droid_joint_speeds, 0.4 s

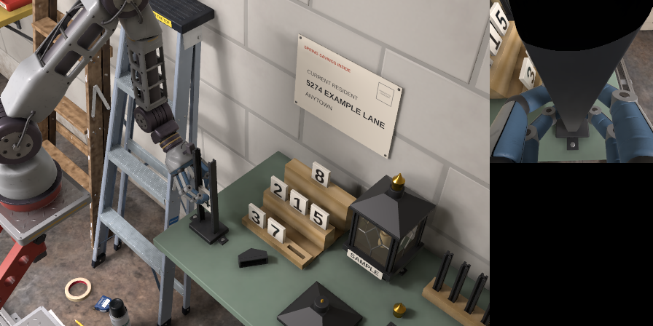R joints 19 42 139 -107 52 -90, 543 -308 135, -3 -79 -62, -100 2 2, 4, tips 18 -10 146, 18 10 146, -18 10 146, -18 -10 146. Torso joints 517. Camera -203 -1189 1373, 51 50 -70, 70 -71 0

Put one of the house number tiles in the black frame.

[-0.01, 0.43, -0.14, -0.19, 0.11, 0.33, 1.00, 0.000, 0.000, 0.000, 0.000, 0.000, 0.000, 0.000, 0.000, 0.000, 0.000, 0.000, 0.000, 0.000]
